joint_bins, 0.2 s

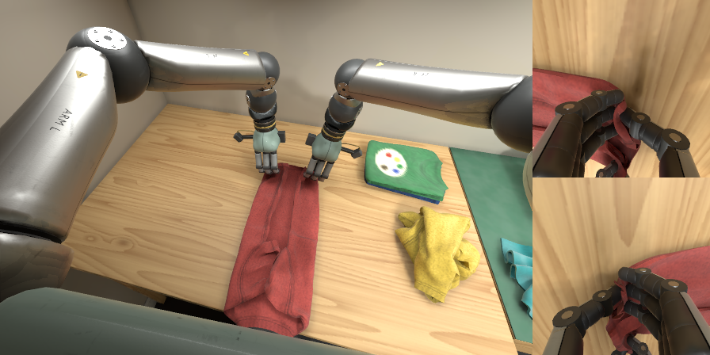R joints 98 13 -113 70 -68 24 -29, 597 -55 46, -11 15 -98, -99 2 12, 0, tips 0 -7 142, 23 6 144, 0 12 146, -23 7 144. L joints 99 14 -117 70 -66 27 -34, 599 80 44, -13 -14 -98, 99 -5 -13, 2, tips 0 7 142, 23 -6 145, 0 -12 147, -23 -7 145. Torso joints 661. Base. Head 10 52. Camera 131 13 600, 60 11 -79, 17 -99 0

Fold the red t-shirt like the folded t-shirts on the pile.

135 143 139 152 127 121 138 0 128 128 128 128 128 128 128 127 128 128 128 128 136 144 138 153 128 121 137 0 128 128 128 128 128 128 128 128 128 128 128 128 128 128 128 128 128 128
